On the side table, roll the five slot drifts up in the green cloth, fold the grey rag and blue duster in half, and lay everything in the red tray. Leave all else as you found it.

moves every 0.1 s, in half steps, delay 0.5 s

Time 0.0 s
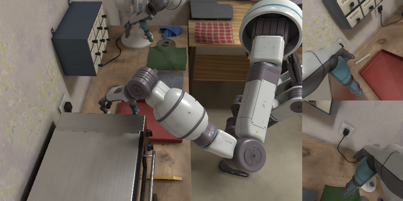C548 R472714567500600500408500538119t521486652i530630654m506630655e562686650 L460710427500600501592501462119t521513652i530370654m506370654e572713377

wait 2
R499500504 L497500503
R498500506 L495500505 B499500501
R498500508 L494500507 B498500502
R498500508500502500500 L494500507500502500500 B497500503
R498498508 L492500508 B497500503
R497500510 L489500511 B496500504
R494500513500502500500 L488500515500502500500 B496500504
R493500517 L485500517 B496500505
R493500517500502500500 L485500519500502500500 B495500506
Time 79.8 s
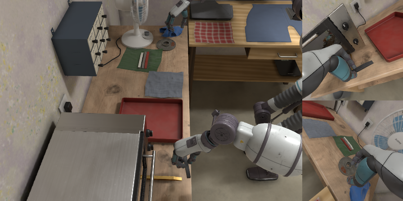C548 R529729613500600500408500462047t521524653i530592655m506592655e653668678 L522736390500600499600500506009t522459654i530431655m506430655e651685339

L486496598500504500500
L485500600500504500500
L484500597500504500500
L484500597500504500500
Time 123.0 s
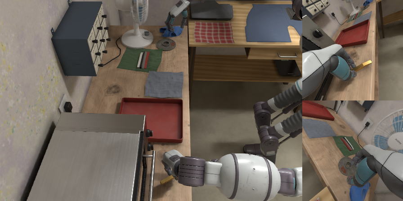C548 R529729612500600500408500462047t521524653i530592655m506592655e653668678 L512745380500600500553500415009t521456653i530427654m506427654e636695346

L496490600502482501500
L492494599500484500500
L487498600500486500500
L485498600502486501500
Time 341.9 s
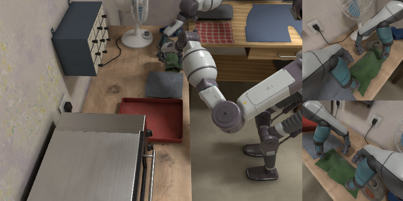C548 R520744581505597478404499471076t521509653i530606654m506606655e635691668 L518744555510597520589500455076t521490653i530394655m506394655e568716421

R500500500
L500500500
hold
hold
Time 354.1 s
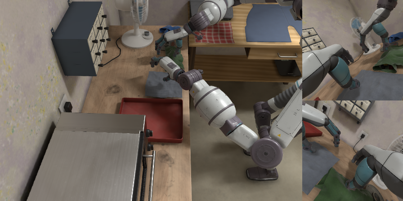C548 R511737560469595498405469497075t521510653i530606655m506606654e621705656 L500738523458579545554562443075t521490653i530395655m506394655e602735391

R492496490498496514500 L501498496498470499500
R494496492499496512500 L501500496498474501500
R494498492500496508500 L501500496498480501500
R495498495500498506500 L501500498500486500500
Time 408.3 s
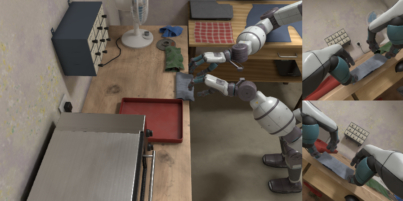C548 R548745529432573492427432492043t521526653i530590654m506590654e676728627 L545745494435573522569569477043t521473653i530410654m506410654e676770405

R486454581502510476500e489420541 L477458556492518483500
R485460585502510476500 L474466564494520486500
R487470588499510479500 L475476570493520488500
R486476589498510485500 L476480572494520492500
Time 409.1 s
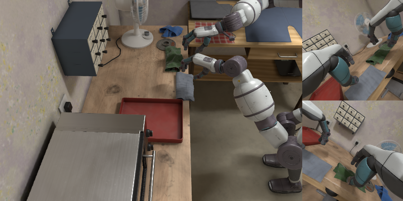C548 R544726559458591501409458501050t521523653i530593654m506593654e671698644 L538727512459588525574548452050t521477653i530407654m506407654e632754408

R487502594499510489500 L478496575495516495500e431442517
R489504592499510487500 L476496572495514495500e430434512
R489502592499510487500 L476496572495514495500e435434520
R487500592499510489500 L476496572497516495500e445444535
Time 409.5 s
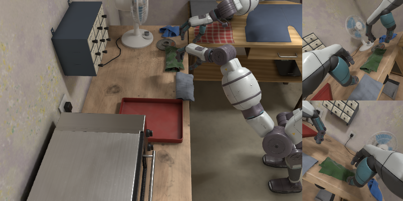C548 R543724579468595502406468508050t521523653i530593654m506593654e676689648 L534725528467591525569542441050t521477653i530407654m506407654e620747418

R487502592499510489500 L476498572497516495500
R489502592499510489500 L477498577498516493500
R489502592499510489500 L477496577495516495500
R487502592499510489500 L478496573495516495500
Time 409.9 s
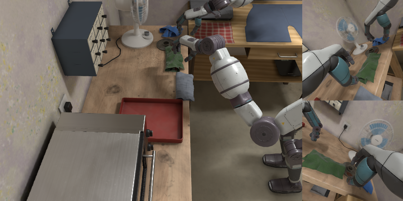C548 R541724596475597503404475515050t521523653i530593654m506593654e679684651 L530724542473593525564537433050t521477653i530407654m506407654e609738421

R489502580499508489500 L481496563497514495500
R492502566498508491500 L483498554497510495500
R495502548500506494500 L487498540499508498500
R495500534501504496500 L491498526
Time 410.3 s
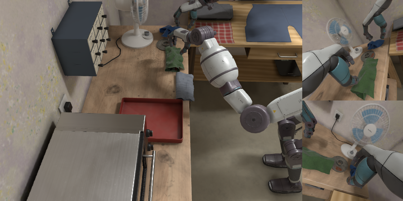C548 R538725618485599503404484523050t521523653i530593654m506593654e681680652 L525723560481595524556531423050t521477653i530407654m506407654e597725435

R498498516 L494498513500502500500
R499498504
hold
hold
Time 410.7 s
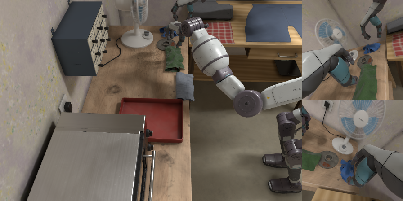C548 R537725634492600501404492528050t521523653i530593654m506593654e679680652 L522723573487597522550526417050t521477653i530407654m506407654e593717446

R499502498501504502500t500499500i500501500m500501500 L500500494
R497504495505508505500t500497500i500503500m500503500 L497500489
R496506493507512506500 L493500479
R494506490508516508500e497506497 L491500473500498500500
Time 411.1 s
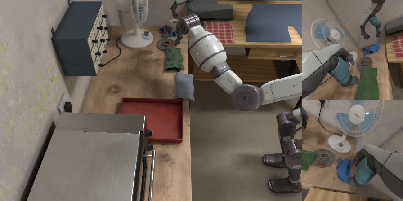C548 R536725637493600502405493529050t521523653i530593654m506593654e678680651 L521723576488597522548525416050t521477653i530407654m506407654e593716448

R492508490509520511500e493508496 L487502465
R491510487513524514500 L484500460500498500500
R490512485514526516500 L484500458500498500500
R488512482514526516500 L486498459500498500500
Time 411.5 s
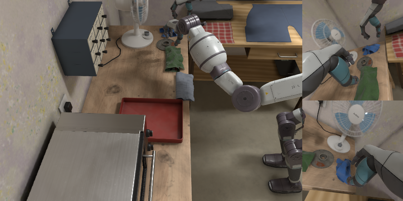C548 R536726636491600504406490533053t521521653i530595654m506595654e678681651 L520723574487597522548526416050t521477653i530407654m506407654e593716446

R490512485512526516500 L486500459500498500500
R490512485512526516500 L484500458500498500500
R489514487515526514500 L484500458500498500500
R488514484515526514500 L484500458500498500500e498498468
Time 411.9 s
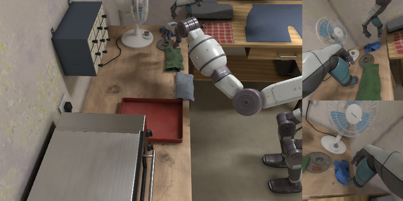C548 R534727635484598513414480546056t521520653i530596654m506596654e676684650 L517723566487597522550526417050t521477653i530407654m506407654e593717441

R488512484513526514500 L484500458500496500500e499498466
R489512487513526514500 L484500458
R491514487515526514500 L486500459500498500500
R492516490515528514500e459536466 L484500458
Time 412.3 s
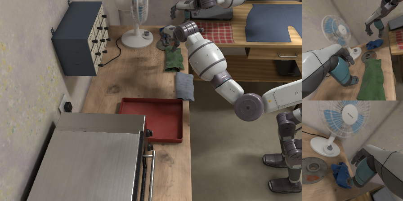C548 R532730632476594525427466559056t521520653i530596654m506596654e671692646 L514723558486597522551526418050t521477653i530407654m506407654e593718434

R491518489515528514500 L486500461500498500500
R489520489515526512500 L484500458
R491532489518526511500 L486500459500498500500
R494538492520524510500 L486500459500496500500
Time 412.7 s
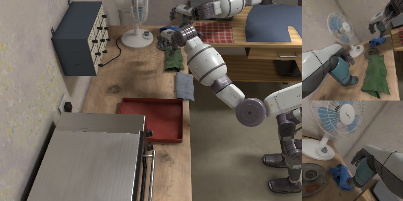C548 R529732630473588538444453568056t521520653i530596654m506596654e664701640 L511723549486597522552526419050t521477653i530407654m506407654e593718428

R495538495519522507500 L487500463
R496532499515518504500 L489500470
R498524499512514503500 L491498479
R500518500508510502500 L494500484
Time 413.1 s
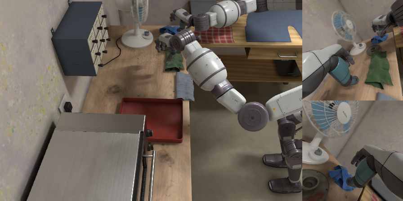C548 R527736629473581552463441572056t521520653i530596654m506596654e655709632 L508723540485597522553526420050t521477653i530407654m506407654e594718422

R500510500
R500504500502502501500
hold
R500500500
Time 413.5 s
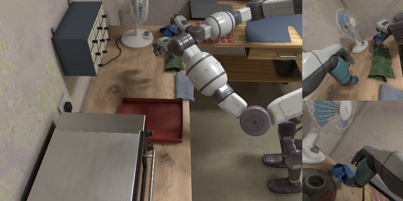C548 R526742628478573565476431569056t521520653i530596654m506596654e649715624 L505723533485596522555526420050t521477653i530407654m506407654e594718418

hold
hold
R499500504
R496502507
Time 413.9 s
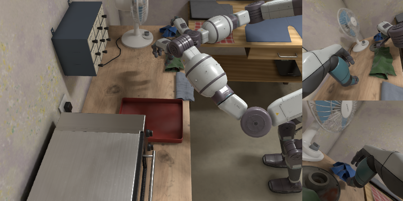C548 R526744628480570568480429567056t521520653i530596654m506596654e648717622 L504723532485597522555526420050t521477653i530407654m506407654e594718417

R493504511e497492503
R492504514
R491502516
R491504516
R491502516
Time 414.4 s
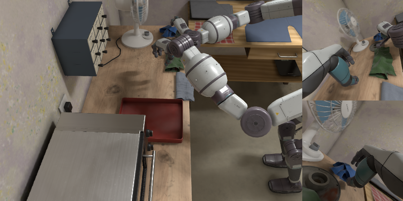C548 R526744629480570568480429567056t521520653i530596654m506596654e648716623 L504723532485597521555526420050t521477653i530407654m506407654e594718417

R493502517
R495502517
R495502517
R498498516
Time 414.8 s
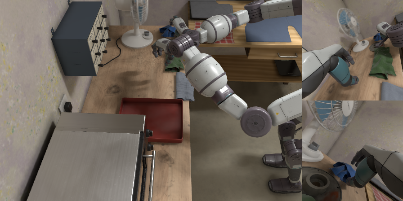C548 R525745632480570568480429567056t521520653i530596654m506596654e647715623 L504723532485597521555526420050t521477653i530407654m506407654e594718417

R498492514
R502488509
R505486504
R508484500
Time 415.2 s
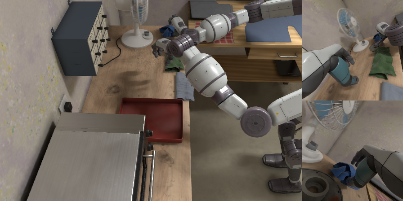C548 R523745635480571568480429568056t521520653i530596654m506596654e647715623 L504723532485597521555526420050t521477653i530407654m506407654e594718417

R506482500
R506486500
R504490499
hold
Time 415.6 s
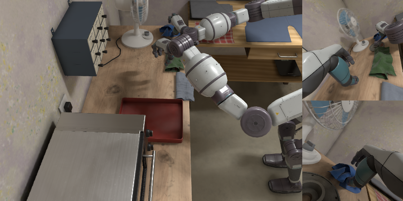C548 R523744638480571568480429567056t521520653i530596654m506596654e648714624 L504723532485597521555526420050t521477653i530407654m506407654e594718417

hold
hold
R502502501500498500500t500503500i500498500m500497500
R504502499t500506500i500495500m500495500
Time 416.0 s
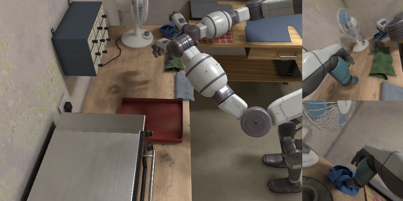C548 R525741638480571568480429568056t521520653i530596654m506596654e649713626 L504723532485597521555526420050t521477653i530407654m506407654e594718417

R505504497m500495500
R503504497t500504500i500495500m500495500
R503504497t500503500i500496500m500495500
R503504497t500503500i500496500m500495500
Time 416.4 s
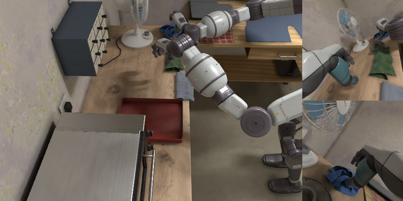C548 R525740638479571568479429567055t521520653i530596654m506596654e649713626 L504723532485597521555526420050t521477653i530407654m506407654e594718417

R503504497t500503500i500496500m500495500
R501502496t500504500i500496500m500495500e498496501
R501502496t500504500i500496500m500495500
R501502496t500504500i500496500m500495500
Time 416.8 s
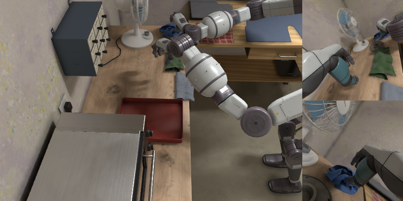C548 R526741637479571568479429567042t521526653i530590654m506589654e650713626 L504723532485597521555526420050t521477653i530407654m506407654e594718417

R504506495t500504500i500496500m500495500
R504504495t500504500i500496500m500495500
R503504497t500504500i500496500m500495500
R501502496t500504500i500496500m500495500
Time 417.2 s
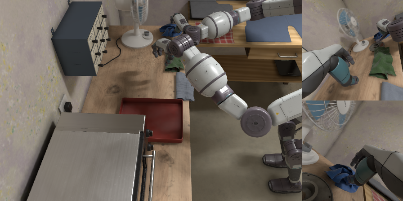C548 R526741636479570568479429567034t521530653i530585654m506583654e650713626 L504723532485597521555526420050t521477653i530407654m506407654e594718417

R501504496t500505500i500496500m500495500
R502504494t500505500i500496500m500495500
Rt500505500i500495500m500495500
R501502496t500505500i500495500m500495500
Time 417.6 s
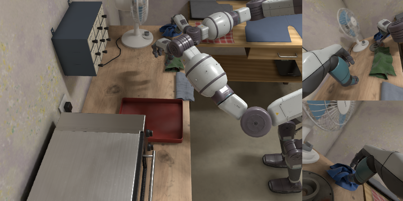C548 R527742635479570568479429567023t522535653i530580654m506576655e650714626 L504723532485597521555526420050t521477653i530407654m506407654e594718417

R503504497t500505500i500495500m500495500
R503504497t500505500i500495500m500494500
Rt499505500i500495500m500494500
Rt499505500i500495500m500495500
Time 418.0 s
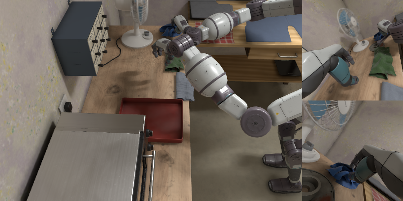C548 R527743635479571568479429567011t522541653i530575655m506570655e650714626 L504723532485597521555526420050t521477653i530407654m506407654e594718417

Rt500505500i500495500
Rt500506499i500494499
Rt500507499i500495499
Rt500506498i500497499m500497498
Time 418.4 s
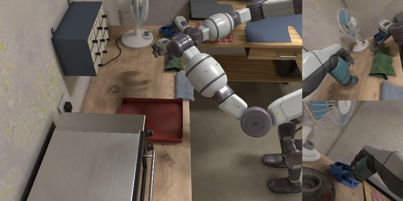C548 R527744634479571568479429567000t522546653i530568655m506563655e650714626 L504723532485597521555526420050t521477653i530407654m506407654e594718417

Rt501514495i500492497m501494497
Rt502521492i499487495m501492496
Rt502523491i499486494m501491495
Ri499486494
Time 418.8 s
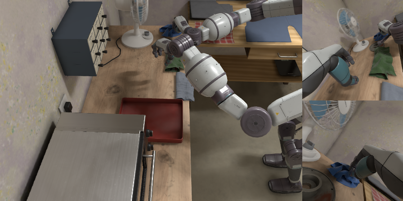C548 R527744634479571568479429567000t522550654i530563655m505562655e650714626 L504723532485597521555526420050t521477653i530407654m506407654e594718417

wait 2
R501496496498498499500
R504492495496498499500
R504488493494496498500
R504486493492494498500
R505482489490494497500
R508480488491492495500
R508480488491492495500
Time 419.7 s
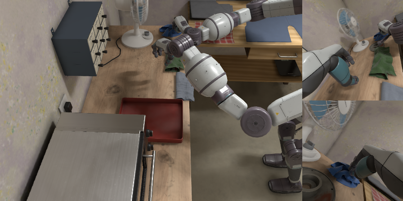C548 R527743633479571567478430568000t522551653i530563655m505561654e651714626 L504723532485597521555526420050t521477653i530407654m506407654e594718417

R506482491492494498500
R502488492494496498500
R502492494496496499500
R501496498496498499500e500490506
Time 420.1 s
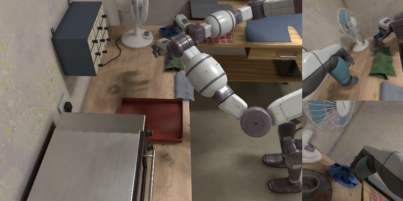C548 R528740631477575562474434571000t522551653i530563655m505561654e653712629 L504723532485597521555526420050t521477653i530407654m506407654e594718417

hold
L500500500
hold
R500498500
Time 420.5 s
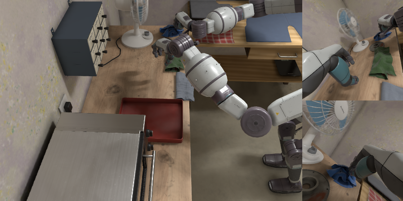C548 R529737629476579557470438573000t522551653i530563655m505561654e655711631 L504723532485597521555526420050t521477653i530407654m506407654e594718417

R500494500501496498500 L501500496
R500486500499494498500 L502500494500498500500
R502476499497490497500 L503498490
R502470499495486496500 L503496488501500502500
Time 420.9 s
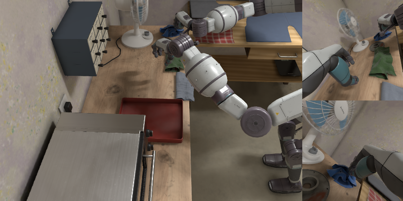C548 R530737629476579556469439573000t522551653i530563655m505561654e655710631 L504723532485597521555526420050t521477653i530407654m506407654e594718417

R502462501493482496500 L504494486503500503500
R502454499491480494500 L504496485
R504444499489476493500 L504494478502498501500
R502440499488472492500e533446538 L504494476503498503500
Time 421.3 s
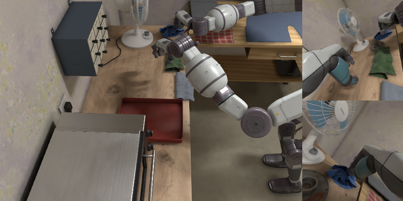C548 R530734629475580554465440572000t522551653i530563655m505560654e656708633 L505723531485597521555526421050t521477653i530407654m506407654e595718416

R501436496488470491500 L507494475
R502436494488470491500 L507494475504498501500
R499438489488470492500 L505494474504498501500
R496442482489470493500 L504494476
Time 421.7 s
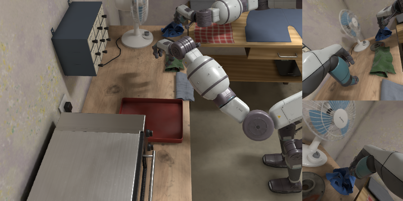C548 R530725628471584546452446569000t522551653i530563655m505560654e661701639 L505722527483596523555528422050t521477653i530407654m506407654e596720413

R494444478491474494500 L504494476501500502500
R493446473495476495500 L504494476503498503500
R490450468497476495500e496474507 L505496474503498503500
R489452464497478495500 L506494477
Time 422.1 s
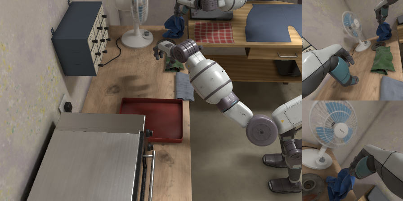C548 R530712626468589532435455561000t522551653i530563655m505560654e668691645 L506720522481595525556532423050t521477653i530407654m506407654e598722408

R487452463497478497500 L504494476503500503500
R488454461497478497500 L504494476
R486458459497478495500 L507494475504498501500
R485460457497478495500m501494497 L507492475504498501500
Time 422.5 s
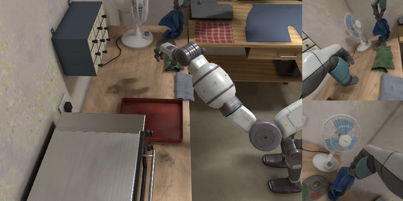C548 R528701620467592523423460549000t522551653i530563655m505560654e668685647 L507719517479594527556534425050t521477653i530407654m506407654e601723403

R483462454497478497500 L505496474503498503500
R482466454497478497500 L504494476
R480472451497482497500e468494487 L504496476501498502500
R477478448498484499500 L504494476504498501500
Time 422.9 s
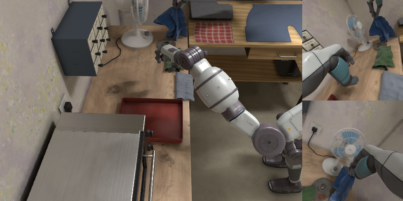C548 R526691611467593516415463537000t522551653i530563655m505560654e665683647 L508717512477593529556537426050t521477653i530407654m506407654e603724399

R475484446500486500500 L504494476504498501500
R476490444500488500500 L504494476503500503500
R473492445500490500500 L504494476503500503500
R474496443500490500500 L507494475
